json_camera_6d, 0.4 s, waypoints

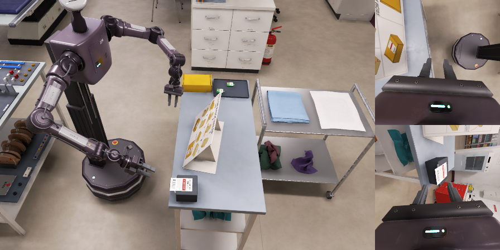R -189 243 1437, 85 42 30, 51 -55 -66, 50. L -94 -129 1767, -11 88 46, -96 -22 19, 30. Base. Camera 2181, 1 -68 -73
{"right": {"position": [-0.189, 0.243, 1.437], "rotation": [0.117, -0.721, 0.683, 0.508, -0.548, -0.665], "gripper": 0.050}, "left": {"position": [-0.094, -0.129, 1.767], "rotation": [-0.267, 0.422, -0.867, -0.958, -0.216, 0.190], "gripper": 0.030}, "base": [0.000, 0.000, 0.000]}

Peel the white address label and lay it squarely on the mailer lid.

{"right": {"position": [-0.189, 0.243, 1.437], "rotation": [0.117, -0.721, 0.684, 0.508, -0.548, -0.665], "gripper": 0.050}, "left": {"position": [-0.094, -0.129, 1.767], "rotation": [-0.266, 0.421, -0.867, -0.958, -0.216, 0.189], "gripper": 0.030}, "base": [0.011, -0.047, 0.055]}
